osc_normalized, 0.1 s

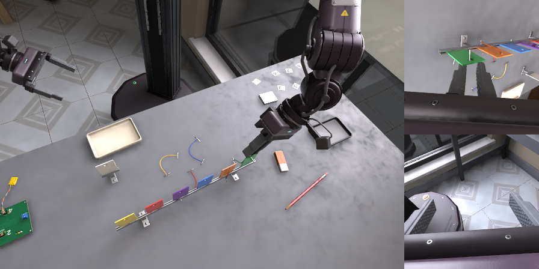R 410 -52 807, -30 80 -52, 93 36 1, 110. L 437 552 889, 44 -34 -83, 64 -53 56, 14. Camera 749 499 1410, -50 -12 -86, -38 92 9

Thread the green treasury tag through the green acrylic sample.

[0.000, 0.000, 0.000, 0.000, 0.000, 0.000, -1.00, -0.008, -0.006, 0.018, 0.000, 0.000, 0.000, 0.74]
